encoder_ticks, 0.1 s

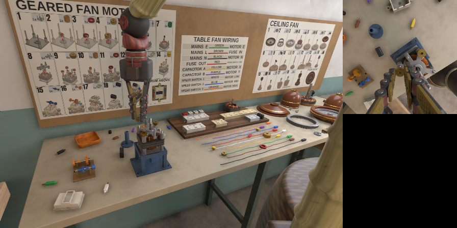R joints -51 20 28 85 0 47 -120, 408 474 196, -1 0 -100, -15 -99 1, 17. Torso joints 273. Camera -174 368 459, 91 -1 -41, 1 -100 4
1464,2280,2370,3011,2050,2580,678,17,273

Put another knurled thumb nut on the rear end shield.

1464,2289,2378,3011,2050,2562,678,0,273
